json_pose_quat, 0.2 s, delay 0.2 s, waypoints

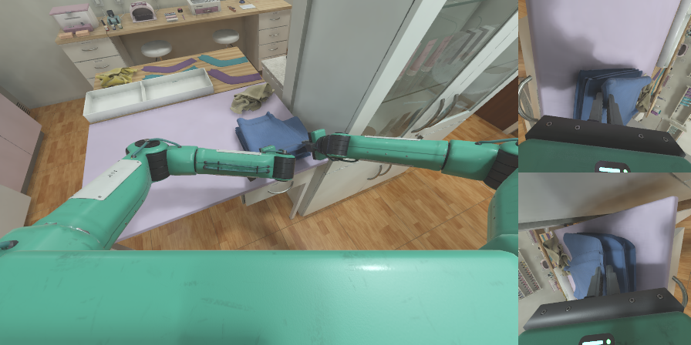R 672 -203 891, 67 29 -69, -63 -27 -73, 8. L 591 -15 894, 68 28 -68, 62 26 74, 9. Base. Head 0 56. Camera 127 -2 1489, 55 0 -83, 0 -100 0
{"right": {"position": [0.672, -0.203, 0.891], "rotation": [0.333, -0.768, 0.503, -0.215], "gripper": 0.008}, "left": {"position": [0.591, -0.015, 0.894], "rotation": [0.224, 0.509, 0.761, 0.334], "gripper": 0.009}, "base": [0.000, 0.000, 0.000], "head": [-0.001, 0.981]}

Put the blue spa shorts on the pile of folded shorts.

{"right": {"position": [0.669, -0.205, 0.890], "rotation": [0.333, -0.768, 0.503, -0.216], "gripper": 0.005}, "left": {"position": [0.588, -0.017, 0.892], "rotation": [0.223, 0.509, 0.762, 0.333], "gripper": 0.005}, "base": [0.000, 0.000, -0.001]}
